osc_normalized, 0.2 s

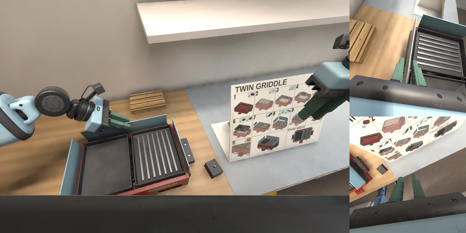R 359 -327 293, 1 0 -100, 0 -100 0, 21. L 445 177 141, 18 -68 -71, -96 -27 1, 18. Base. Head 0 50. Camera 137 0 547, 64 0 -77, 0 -100 0

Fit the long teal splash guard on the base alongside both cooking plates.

[0.000, 0.000, 0.000, 0.000, 0.000, 0.000, 0.62, -0.003, 0.001, -0.001, 0.000, 0.000, 0.000, 0.58, 0.000, 0.000, 0.000, 0.000, 0.000]
